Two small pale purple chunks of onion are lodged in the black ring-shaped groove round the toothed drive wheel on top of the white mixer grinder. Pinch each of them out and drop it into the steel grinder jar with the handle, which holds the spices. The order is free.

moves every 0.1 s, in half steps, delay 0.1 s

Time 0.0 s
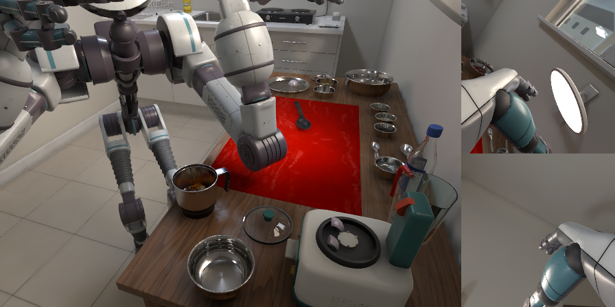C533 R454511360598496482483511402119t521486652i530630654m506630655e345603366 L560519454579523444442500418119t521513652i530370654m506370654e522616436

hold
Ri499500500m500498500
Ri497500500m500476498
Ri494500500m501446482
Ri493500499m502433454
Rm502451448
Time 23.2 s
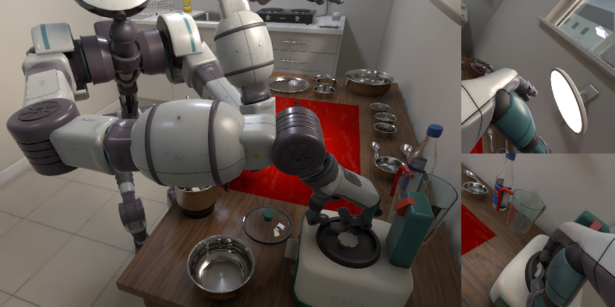C533 R554614358499600507600501495023t524527633i525588635m509554593e417567371 L560519454580523444442500418119t521513652i530370654m506370654e521616436

hold
hold
R500504500
Rt501501501
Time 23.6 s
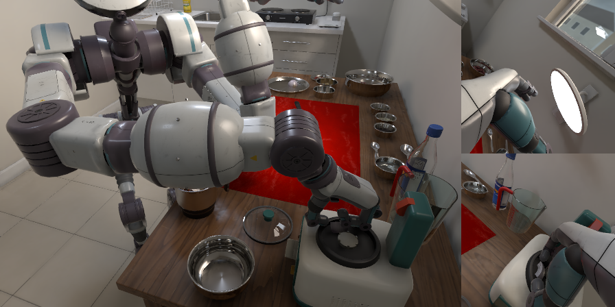C533 R554614358499600507600501495023t524528633i525588635m509554593e417568371 L560519454580523444443500418119t521513652i530370654m506370654e521616436

hold
hold
R502504501t500501501i500498500
R504502501t500505500i500495500
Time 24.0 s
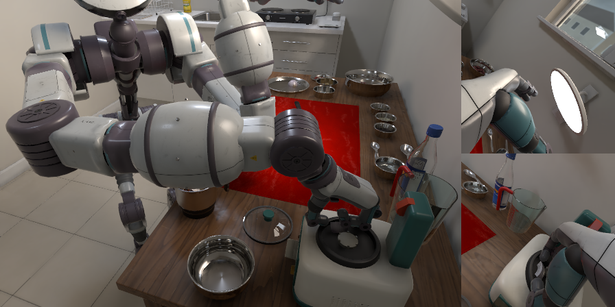C533 R554614358499600507600501495023t524528633i525588635m509554593e417568371 L560519454580523444443500418119t521513652i530370654m506370654e521616436

hold
R504504499i500495500
hold
R504502501t500499500i500499500
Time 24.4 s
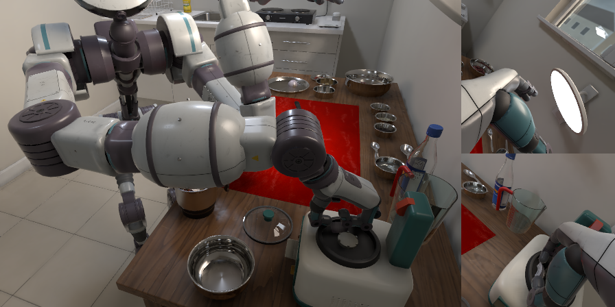C533 R555614358499600507600501495016t524532633i526583635m509554593e417568371 L560519454580523444443500418119t521513652i530370654m506370654e521616436

Ri500498499m500500499
Rm500500496
Rt500501500i500497499
Rt500502500m500500496
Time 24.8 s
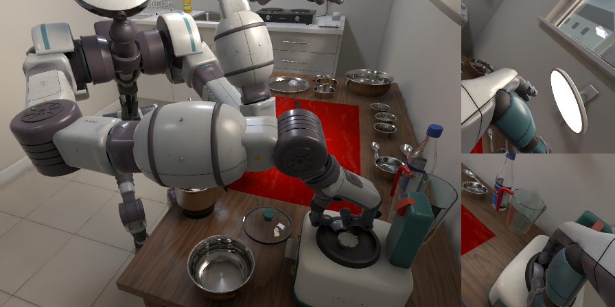C533 R555614358499600507600501495016t524532633i526581635m509554590e418568371 L560519454580523444442500418119t521513652i530370654m506370654e521616436

Rm500500496
Rt500502501i500502501m500500504
Rt500502500
R500494500
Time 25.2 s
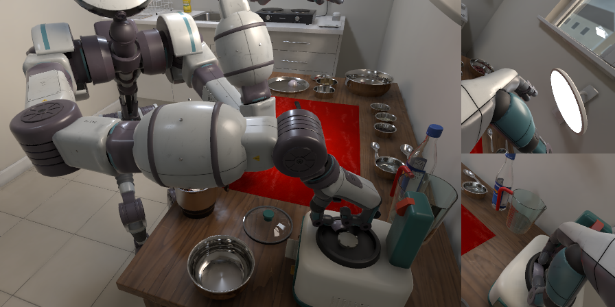C533 R555614358499600507600501495013t524534633i526581635m509554590e418568371 L560519454580523444442500418119t521513652i530370654m506370654e521616436

Rt500501500
hold
hold
hold
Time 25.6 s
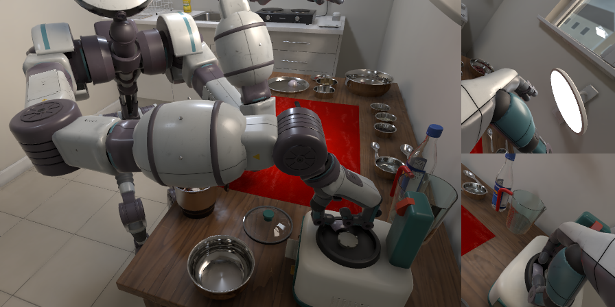C533 R555614358499600507600501495013t524535633i526582635m509554593e418568371 L560519454580523444442500418119t521513652i530370654m506370654e521616436

hold
hold
hold
hold
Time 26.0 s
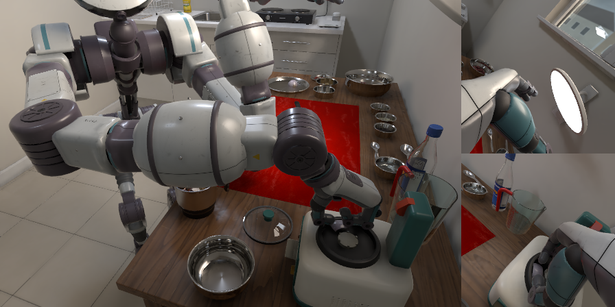C533 R555614358499600507600501495013t524535633i526582635m509554593e418568371 L560519454580523444442500418119t521513652i530370654m506370654e521616436

hold
hold
hold
hold
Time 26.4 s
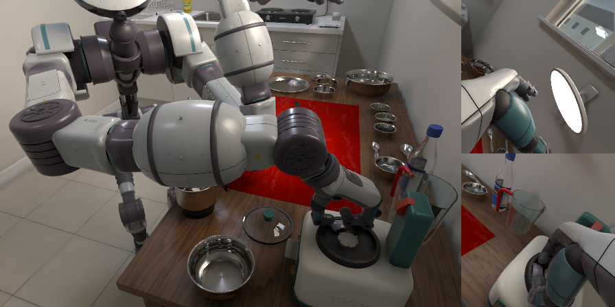C533 R555614358499600507600501495013t524535633i526582635m509554593e418568371 L560519454580523444442500418119t521513652i530370654m506370654e521616436

hold
hold
hold
hold
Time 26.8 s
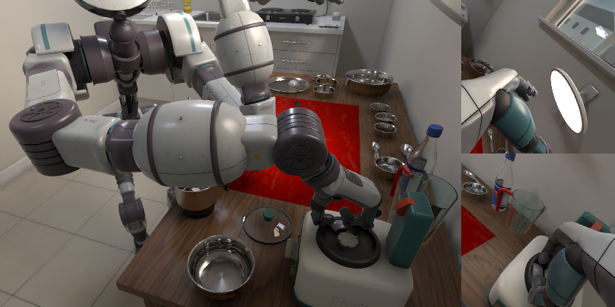C533 R555614358499600507600501495013t524535633i526582635m509554593e418568371 L560519454580523444442500418119t521513652i530370654m506370654e521616436

hold
hold
hold
R498492500
